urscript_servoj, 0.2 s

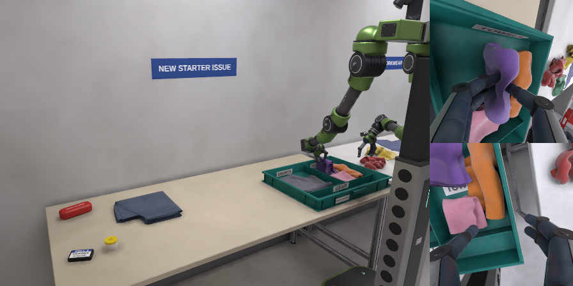R joints 29 -21 116 42 -100 73, 343 -271 173, 15 0 -99, -15 -99 -2, 79, tips 0 -49 146, 12 47 147, -12 47 147. L joints -18 25 36 85 -66 62, 537 -112 97, 3 -57 -82, -2 -82 57, 4, tips 0 11 143, 12 -9 144, -12 -10 145. Torso joints 842. Base. Camera -830 1571 815, 83 -49 -28, -51 -86 0
servoj([0.5060, -0.3626, 2.0214, 0.7353, -1.7524, 1.2681]) # right
rq_move(95) # right
set_thumb([0.000, -0.049, 0.146]) # right
set_index([0.012, 0.047, 0.147]) # right
set_middle([-0.012, 0.047, 0.147]) # right
servoj([-0.3154, 0.4355, 0.6261, 1.4864, -1.1584, 1.0854]) # left
rq_move(248) # left
set_thumb([0.000, 0.011, 0.143]) # left
set_index([0.012, -0.009, 0.144]) # left
set_middle([-0.012, -0.010, 0.145]) # left
set_torso([0.842])
set_base([0.000, 0.000, 0.0000])

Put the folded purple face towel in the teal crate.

servoj([-0.3096, 0.4353, 0.6220, 1.4456, -1.1384, 1.1052]) # left
rq_move(255) # left
set_thumb([0.000, -0.004, 0.135]) # left
set_index([0.012, 0.001, 0.140]) # left
set_middle([-0.012, 0.002, 0.140]) # left
set_base([0.000, 0.000, 0.0001])
